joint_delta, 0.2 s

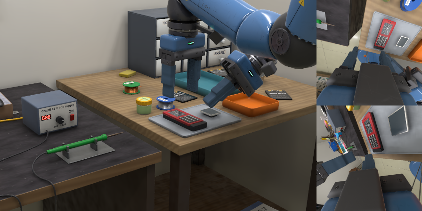R joints -13 -6 97 41 -56 32, 486 0 72, 44 65 -62, -33 -52 -79, 0. L joints -19 20 86 -1 -106 8, 527 63 108, 0 1 -100, -19 -98 -1, 65. Torso joints 705. Base. Camera -62 927 439, 57 -75 -34, -79 -61 2

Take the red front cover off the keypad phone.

R474489479527569497500 L462528419505556509500 B500500500
